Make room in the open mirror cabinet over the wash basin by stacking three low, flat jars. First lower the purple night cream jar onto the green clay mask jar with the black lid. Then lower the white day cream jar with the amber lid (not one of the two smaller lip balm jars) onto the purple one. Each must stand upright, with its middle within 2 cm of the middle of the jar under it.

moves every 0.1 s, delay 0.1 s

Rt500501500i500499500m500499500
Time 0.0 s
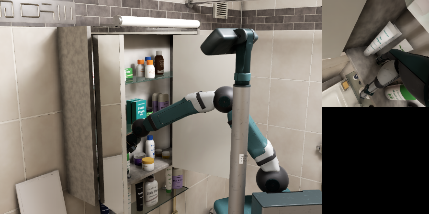C512 R450640581500600501405500530096t515488623i521606624m504606625e557554550

R505499500501499501500t500512501i500488501m500488500
R512498501503497502500t500511501i500487501
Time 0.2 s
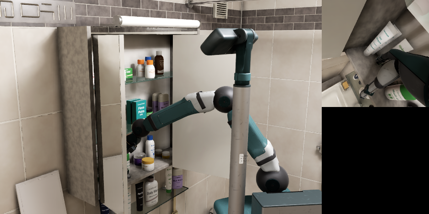C512 R450640581500600501404500530096t515489623i521604625m504606625e557554550

R522496504507495503500t500507501i500494501m500488500
R532494508510493504500t500505500i500496500m500495500
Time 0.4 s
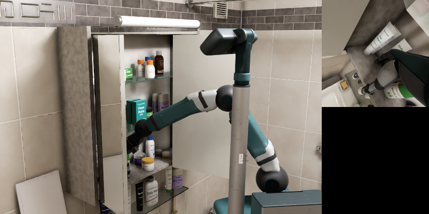C512 R453639581499600504404498527081t515498624i521594625m504596625e559553550

R539492515513492505500t500505501i500497500m500499500
R542491521515492505500t501519501i500487501m500496500
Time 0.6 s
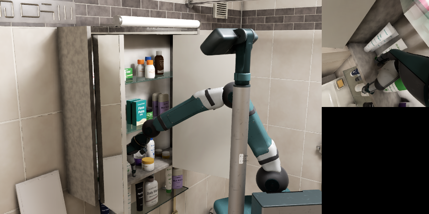C512 R460638583495599511403492522078t515500624i521593626m504593625e565550548

R542490527517493504500t500507500i500497500m500497500
R540490532518494503500t501517499i500491500m500492499
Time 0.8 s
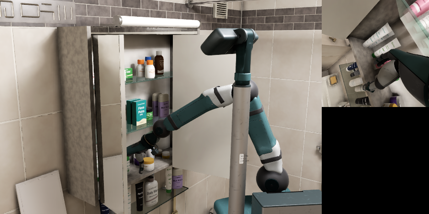C512 R469636588490597522402487515065t516509625i521587626m504591625e573547547

R535490538518496502500t499491499i500505499m500501500
R529490544518498501500
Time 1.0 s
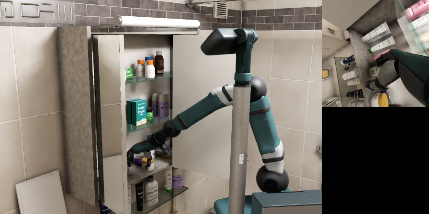C512 R476634594487593534402483509056t516514625i521584626m504587625e580545545

R520492549518498500500
R510494553518498499500i500503500
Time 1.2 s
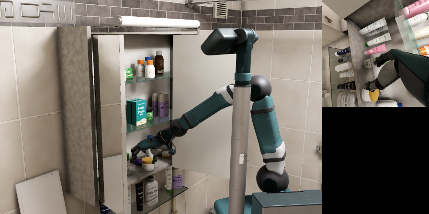C512 R482631604486588545402481505070t515505625i521589626m504590625e584544545

R501496553517498498500
R493499551515498497500
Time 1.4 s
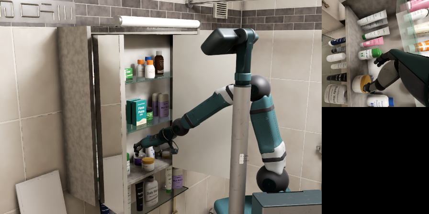C512 R483630615486582556402482501073t515502624i521591626m504591625e583544547

R489503542512498497500
R489505531508498497500
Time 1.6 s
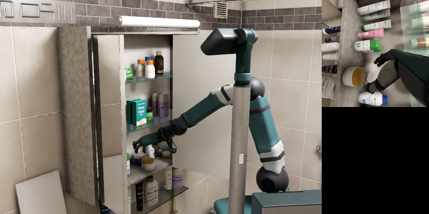C512 R481630625487576563401485498074t515502624i521591626m504591625e580545550

R493504518505499498500
R498502508
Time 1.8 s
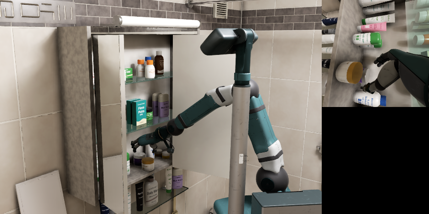C512 R479631630488573567401487496074t515502624i521591626m504591625e576547554

hold
hold
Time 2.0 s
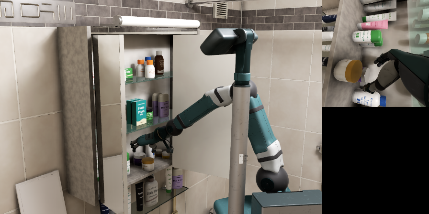C512 R479631632488573568401487496074t515502624i521591626m504591625e575548555

R499501501t501501500m500499500
R496504505501500499500t501504500i500496500m500496500
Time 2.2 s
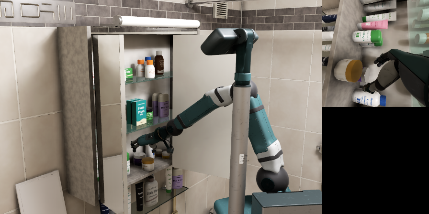C512 R479631632488573568401487496074t515502624i521591626m504591625e575548555

R493509510
R491515514502499498500t500501500i500501500m500500499
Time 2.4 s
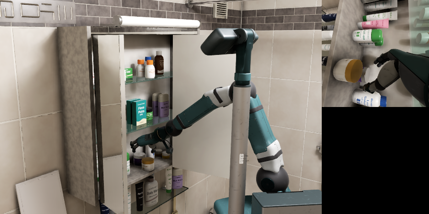C512 R478632633488572568401488496070t515504624i521590626m504589625e574548556

R490519516502499498500t500505500i500498500m500499500
R493519514502500499500t499500500i500501500
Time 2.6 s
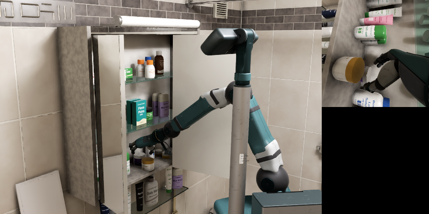C512 R476635636489572569401490495069t515505624i521589626m504589625e571550558

R496517511t500504500i500497500m500498500
R498513507500501500500t500507500i500495500m500496500
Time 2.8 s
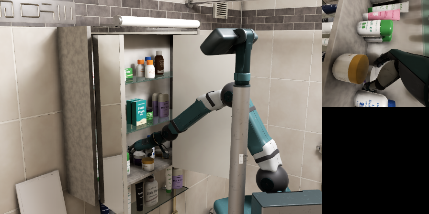C512 R475639639490571570401490495066t515507624i521588626m504588625e568552561

R499510506t500499500i500498500m500499500
R500507503t500498500
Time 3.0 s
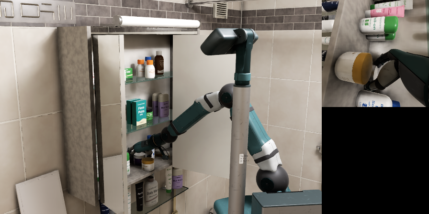C512 R474642640490571570401490496060t515510625i521586626m504586625e566554563

Ri500502500m500501500
hold
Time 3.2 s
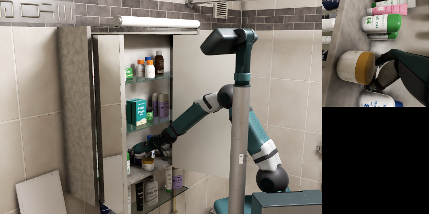C512 R474643641490571570401490496063t515508625i521586626m504586625e565554564

Rt500505500i500495500m500494500
Rt500511500i500489500m500489500
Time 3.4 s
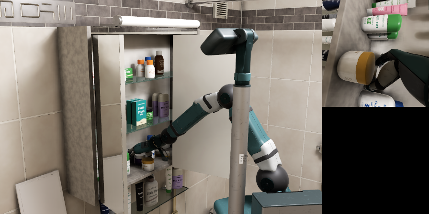C512 R474643641490571570401490496064t515507625i521587626m504587625e565554564

hold
Rt500503500i500499500m500499500
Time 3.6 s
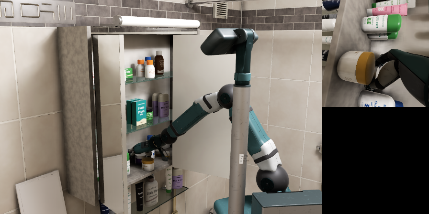C512 R474643641490571570401490496053t515512625i521580626m504581625e565554564

Rt500506499i500501499m500499499
Rt500510499i500499499m500498499
Rt500509499
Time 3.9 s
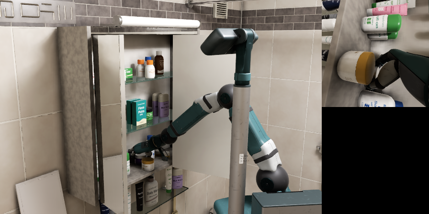C512 R474643641490571570401490496053t515513625i521579626m504582626e565554564

Rt500510499i500494500m500492499
hold
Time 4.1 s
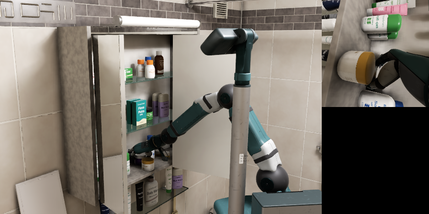C512 R474643641490571570401490496051t515514624i521579625m504583625e565554564

hold
Rt500510499
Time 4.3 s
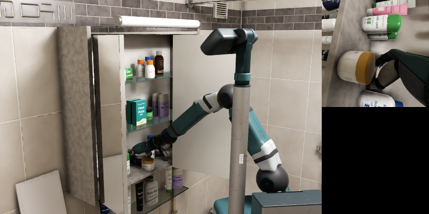C512 R474643641490571570401490496050t515514624i521578625m504582625e565554564

R501499500
R503493500
R508486500500501501500
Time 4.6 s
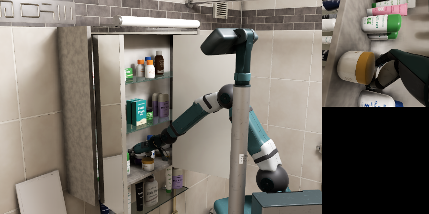C512 R475643641490571570401490496050t516514624i521578625m504582625e565554564

R517478499500502501500
R526474498500503501500
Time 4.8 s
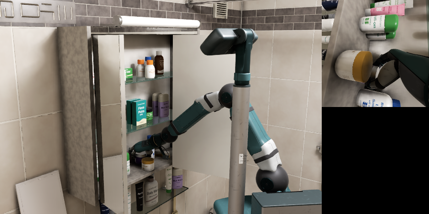C512 R476641641490571570401490497050t516514624i521578625m504581625e567553563

R532473495500503501500
R534475492500503500500
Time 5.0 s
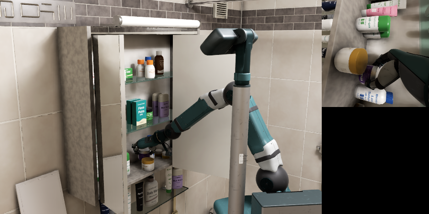C512 R481635640491571570401489499050t516514624i521578625m504581625e571550560

R536477484500502500500
R536478476
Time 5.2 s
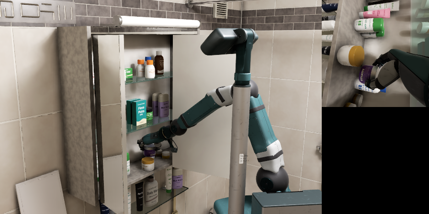C512 R487630638492571570401489501050t516514624i521578625m504581625e577547556

R535475469500500501500
R533472467
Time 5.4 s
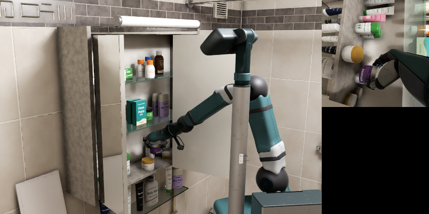C512 R493627635493571570401488501050t516514624i521578625m504581625e585544549

R529466469500499501500
R524460475
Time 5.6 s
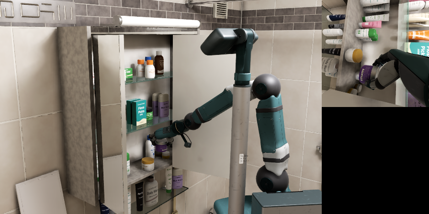C512 R501620627491570571401487501050t516514624i521578625m504581625e594542542

R517453483
R510448492500500501500
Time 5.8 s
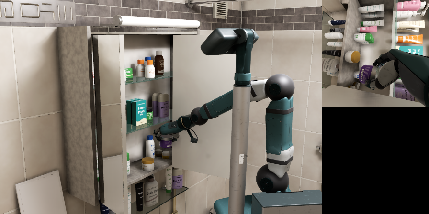C512 R506612621491570571401487500050t516514624i521578625m504581625e602542534

R501446501500501501500t498511499m501493499
R495446508
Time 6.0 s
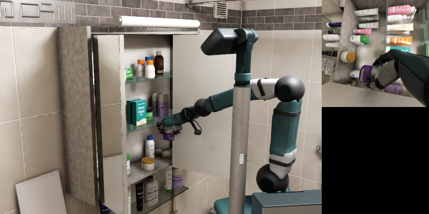C512 R509602618490570571401486500050t516514624i521578625m504581625e608542530

R489450515500502501500
R486454520
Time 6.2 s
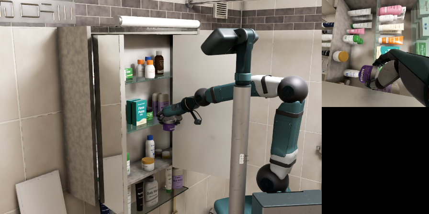C512 R508591620490570571401486501050t515514624i521578625m504581626e609542529

R483460527500503501500
R483466531500503501500
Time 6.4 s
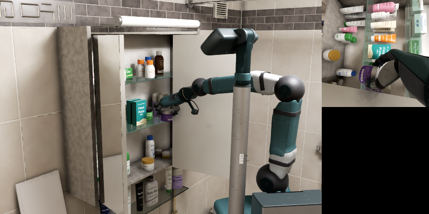C512 R506583622491570571401485502050t514514624i521578625m504581626e606542531

R484478530501503501500
R486488524t501511499
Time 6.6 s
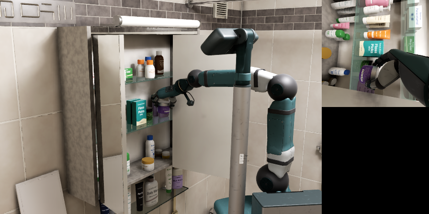C512 R502574630492571570401485504050t514514624i521577625m504581626e601542536

R492495513
hold
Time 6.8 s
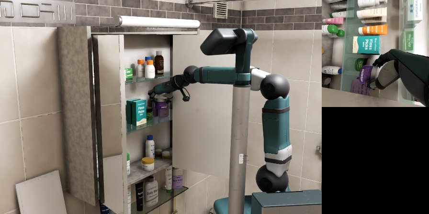C512 R499571635493570571401484505050t514514624i521577625m504581626e597542539

hold
hold
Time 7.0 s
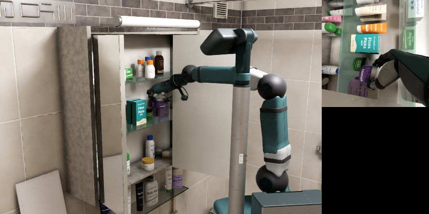C512 R498571636493570571401484506050t515514625i521577625m504581626e596542540

R495501504
R488502509
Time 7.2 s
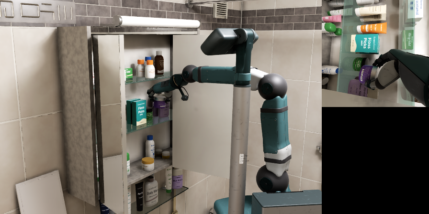C512 R498571636493570571401484505050t515514625i521577625m504581626e596542540

R483503512
R482503512
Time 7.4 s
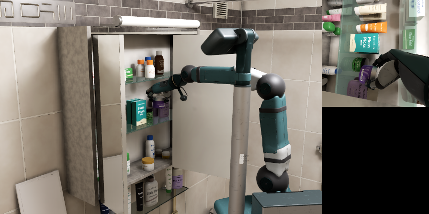C512 R496571638492570571401484505050t515514625i521577625m504581626e594542542

R484502510
R486502509501499500500
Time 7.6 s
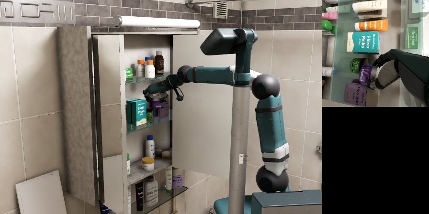C512 R492572641492570571401484505050t515514625i521577625m504581626e590543545

R488502508
R489502507
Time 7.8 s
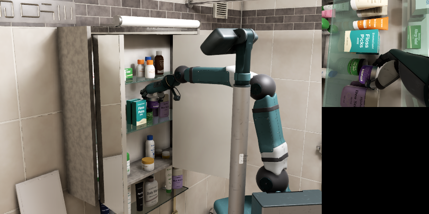C512 R489572643492570571401484505050t515514625i521577625m504581626e588543547

R491501505500500501500
R494501503
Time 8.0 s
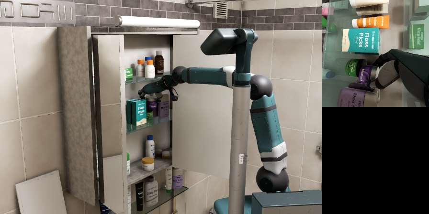C512 R487572644492570571401484504050t515514625i521577625m504581626e586544549

R497501501
Rt500508499i499497499m500495499
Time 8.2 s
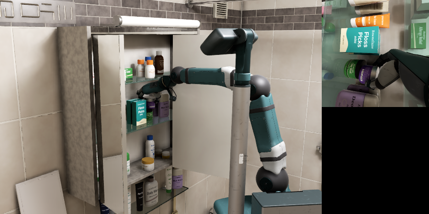C512 R485573645491570571401483504050t515514625i521577625m504581626e585544550

R500501500t500503500i500499500m500498500
Rt500499500i500501500m500501500
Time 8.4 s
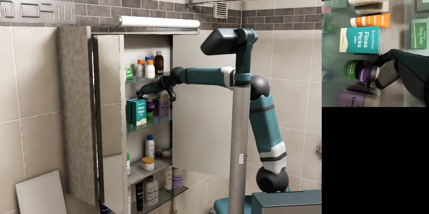C512 R485573645491570571401483504050t515514625i521577625m504581626e584544550

Rt500497500i500503500m500503500
Rt500495500i500505500m500505500
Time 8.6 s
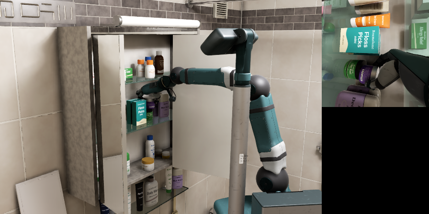C512 R485573645491570571401483504052t515513625i521578625m504582626e584544550

Rt500495500i500507500m500505500
Rt500497500i500505500m500503500
